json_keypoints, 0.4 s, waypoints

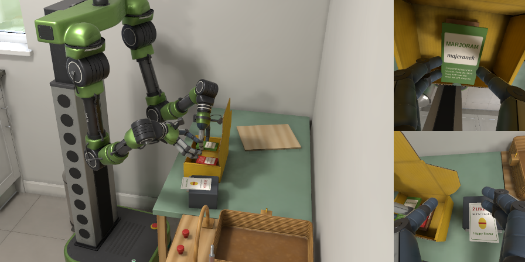R 492 -186 1017, 77 34 -54, 34 -94 -10, 70, tips 0 -44 145, 12 43 147, -12 43 147. L 458 12 914, 0 0 -100, 12 -99 0, 52, tips 0 35 145, 12 -34 147, -12 -35 146. Base. Camera 954 -1569 1905, -28 83 -49, 95 32 1
{"right": {"points": [399.3, -226.3, 1082.4, 476.5, -144.0, 1021.8, 506.7, -227.9, 1012.6], "thumb": [0.0, -43.7, 145.5], "index": [11.5, 43.0, 146.9], "middle": [-11.5, 43.0, 146.9]}, "left": {"points": [457.5, 11.7, 1034.0, 462.0, -23.7, 913.9, 453.1, 48.0, 914.1], "thumb": [0.0, 35.0, 145.0], "index": [11.5, -34.1, 146.5], "middle": [-11.5, -34.6, 146.5]}, "base": [0.0, 0.0, 0.000]}

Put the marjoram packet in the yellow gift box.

{"right": {"points": [399.3, -226.1, 1082.4, 476.4, -143.6, 1021.7, 506.8, -228.2, 1012.6], "index": [11.5, 42.8, 146.9], "middle": [-11.5, 42.8, 146.9]}, "left": {"points": [456.8, 11.2, 979.2, 461.2, -16.3, 858.9, 454.1, 41.2, 859.5], "thumb": [0.0, 22.2, 142.9], "index": [11.5, -22.9, 145.1], "middle": [-11.5, -24.5, 145.1]}, "base": [-0.2, -0.3, 0.000]}
